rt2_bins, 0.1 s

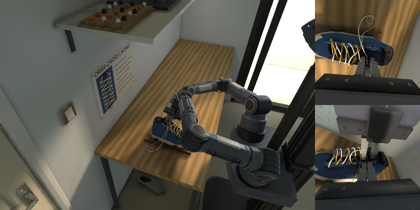R 548 -82 156, 34 84 -42, 83 -6 56, 3. L 549 -50 164, 36 -3 -93, 93 -7 36, 13. Base. Camera 363 818 1047, 21 -73 -65, -96 -28 0

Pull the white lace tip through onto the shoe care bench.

0 128 123 128 128 128 128 248 128 132 129 128 128 128 226 128 128 128
